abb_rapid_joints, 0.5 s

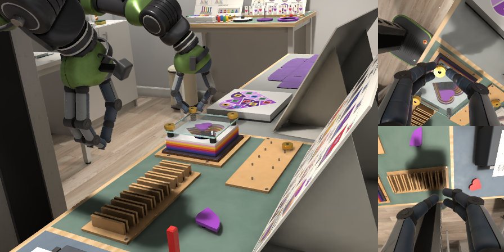R joints 5 -9 105 40 -98 91, 407 -176 172, 0 0 -100, -1 -100 0, 7, tips 0 -13 145, 12 11 146, -12 11 146. L joints -6 -23 102 -27 -53 -133, 345 232 82, -7 -1 -100, 87 50 -6, 18, tips 0 18 145, 12 -17 147, -12 -19 146. Torso joints 827. Base. Camera 850 -637 414, -48 80 -36, 87 49 -8
T_ROB_R: MoveAbsJ [4.7,-8.7,105.4,40.4,-97.7,90.9], vmax, fine, tool0;
T_ROB_R: g_MoveTo 6.6;
T_ROB_R: Set_thumb [0.0,-12.5,145.4];
T_ROB_R: Set_index [11.5,11.1,146.2];
T_ROB_R: Set_middle [-11.5,11.2,146.3];
T_ROB_L: MoveAbsJ [-5.9,-22.8,102.4,-27.3,-52.6,-133.3], vmax, fine, tool0;
T_ROB_L: g_MoveTo 18.3;
T_ROB_L: Set_thumb [0.0,17.5,145.3];
T_ROB_L: Set_index [11.5,-17.2,146.9];
T_ROB_L: Set_middle [-11.5,-18.6,146.4];
Set_torso [827.1];
Set_base [0.0,0.0,0.0];

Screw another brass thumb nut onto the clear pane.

T_ROB_R: g_MoveTo 6.7;
T_ROB_R: Set_thumb [0.0,-12.3,145.1];
T_ROB_R: Set_index [11.5,10.3,146.2];
T_ROB_R: Set_middle [-11.5,10.5,146.3];
T_ROB_L: MoveAbsJ [-11.2,-14.7,96.4,-37.0,-93.6,-72.3], vmax, fine, tool0;
T_ROB_L: g_MoveTo 29.8;
T_ROB_L: Set_thumb [0.0,23.7,145.4];
T_ROB_L: Set_index [11.5,-22.9,146.9];
T_ROB_L: Set_middle [-11.5,-22.6,146.4];
Set_base [0.2,0.0,0.0];
